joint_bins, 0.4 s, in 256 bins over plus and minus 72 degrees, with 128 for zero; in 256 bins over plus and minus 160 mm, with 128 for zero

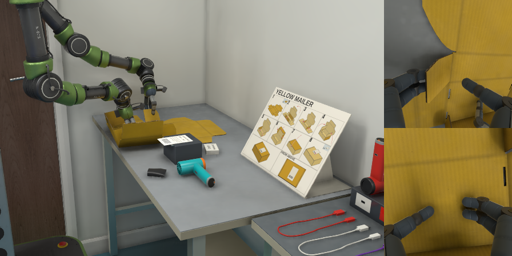R joints -24 -3 87 31 -55 105, 470 -23 807, 26 -7 -96, -14 -99 3, 47, tips 0 -32 130, 12 32 131, -12 31 131. L joints 3 31 43 53 -88 71, 609 122 843, -2 -25 -97, -12 -96 25, 46, tips 0 32 130, 12 -31 131, -12 -31 131. Torso joints 732. Base. Camera -80 -1746 1429, 41 86 -31, 90 -43 0

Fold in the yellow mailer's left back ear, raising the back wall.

128 128 128 128 128 128 125 128 128 128 128 128 128 128 128 128 114 124 139 123 137 142 92 128 128 128 128 128 128 128 128 128 128 128 128 128
